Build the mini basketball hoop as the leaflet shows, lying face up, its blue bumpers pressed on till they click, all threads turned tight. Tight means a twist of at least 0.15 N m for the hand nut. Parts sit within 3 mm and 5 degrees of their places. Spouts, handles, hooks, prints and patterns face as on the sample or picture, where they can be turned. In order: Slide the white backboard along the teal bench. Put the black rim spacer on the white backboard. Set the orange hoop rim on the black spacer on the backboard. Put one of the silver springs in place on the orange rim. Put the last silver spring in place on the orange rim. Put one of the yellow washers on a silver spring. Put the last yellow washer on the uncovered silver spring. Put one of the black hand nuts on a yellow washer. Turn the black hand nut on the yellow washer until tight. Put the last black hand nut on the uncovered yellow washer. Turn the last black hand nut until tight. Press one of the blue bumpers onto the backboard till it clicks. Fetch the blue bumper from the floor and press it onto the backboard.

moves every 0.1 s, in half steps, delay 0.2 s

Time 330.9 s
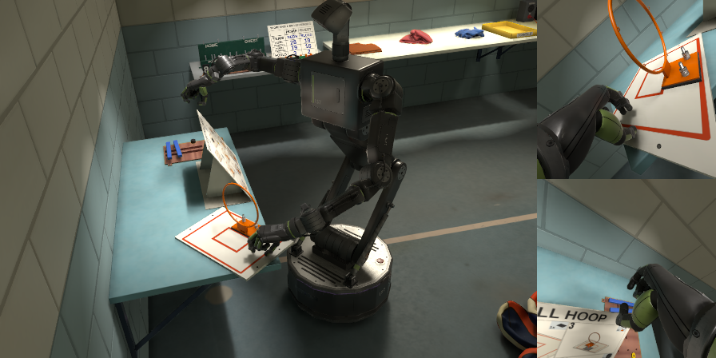C530 R408674724475597498404475509017t517525607i517569608m506544574r490540566l479539560e479650790 L478744554460591504591541491030t514475624i524431625m506430625r490460566l478461559e579698590

R504536545505504497500 Lt501512501
R508552558507504495500
R512566569505504495500e563514523
R516574570505504495500e562514519
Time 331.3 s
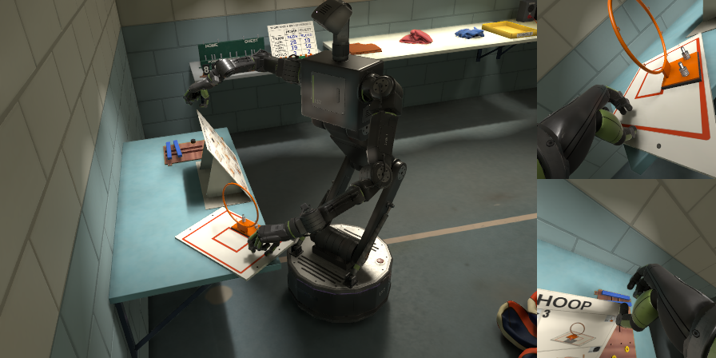C530 R408680733477597501403477511017t517525607i517569608m506544574r490540566l479539560e485652793 L478744554460591504591541491030t515475624i524431625m506430625r490460566l478461559e579698590

R521580567505504493500e558510516
R524582561506504491500e550508513
R525586555506504491500e541506509
R525590551506502489500e532506506
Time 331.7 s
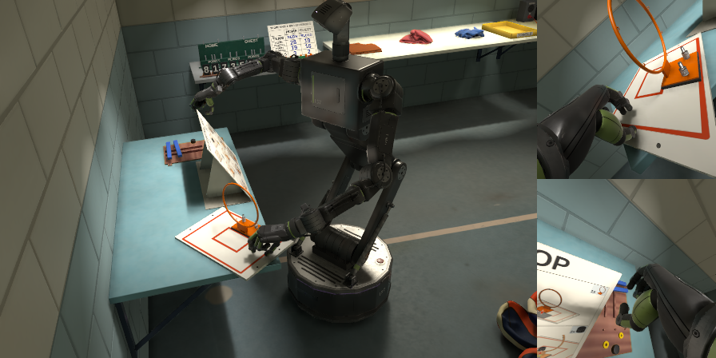C530 R412699750482598506403482513017t517525607i517569608m506544574r490540566l479539560e501655798 L478744554460591504591541491029t515475624i524431625m506430625r490460566l478461559e579698590

R524592547504502489500e520508502
R525594543504502487500e508508499
R524594539504502487500e500510498
R522588534504500487500e494510497 Lt502512502
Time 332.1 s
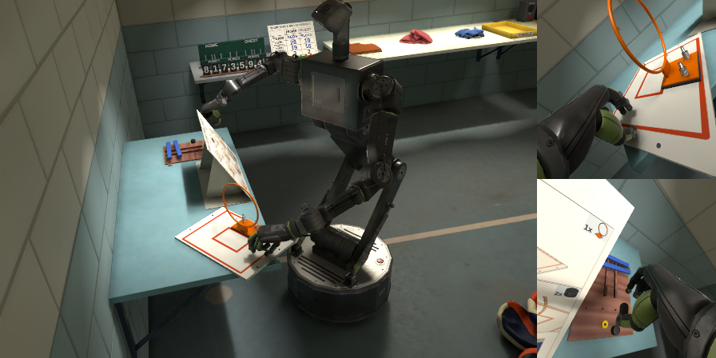C530 R417716760489599509402488515017t517525607i517569608m506544574r490540566l479539560e505656799 L478744554459591504591541491030t515475624i524431625m506430625r490460566l478461559e578698590

R518572526502500488500
R513552519501500492500
R507526507
R504506501
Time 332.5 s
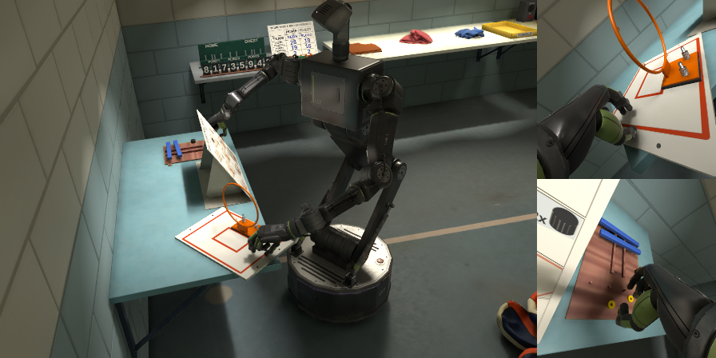C530 R422737769500599512401498515017t517525607i517569608m506544574r490540566l479539560e505658798 L478744554460591504591541491029t515475624i524431625m506430625r490460566l478461559e579698590

hold
hold
hold
hold
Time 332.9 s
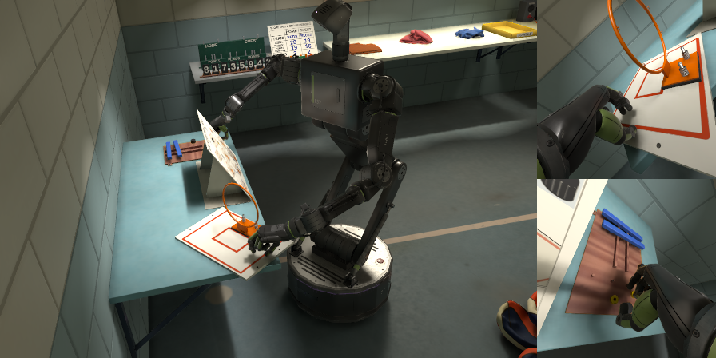C530 R422739770500599512401499515017t517525607i517569608m506544574r490540566l479539560e505658798 L478744554460591504591541491029t515475624i524431625m506430625r490460566l478461559e579698590

hold
R499498496
Lt502513501
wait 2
R502510498500500498500
R504524499
